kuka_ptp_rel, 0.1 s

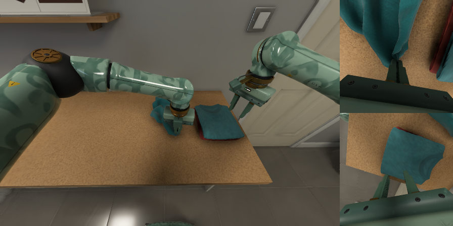R joints 97 52 -72 106 138 -130 -24, 505 -260 959, 0 1 -100, 82 57 1, 37. L joints 113 3 -111 86 126 -83 95, 487 -34 855, 0 0 -100, -15 -99 0, 4. Torso joints 231. Base. Head 0 46. Camera 194 0 1266, 70 0 -72, 0 -100 0

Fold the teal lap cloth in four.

R: PTP_REL {A1 -0.01, A2 -0.05, A3 -0.01, A4 -0.06, A5 -0.01, A6 -0.01, A7 -0.02}
L: PTP_REL {A1 0.45, A2 1.27, A3 -0.17, A4 3.34, A5 -0.73, A6 0.43, A7 0.43}
L: GRIP(3.6)
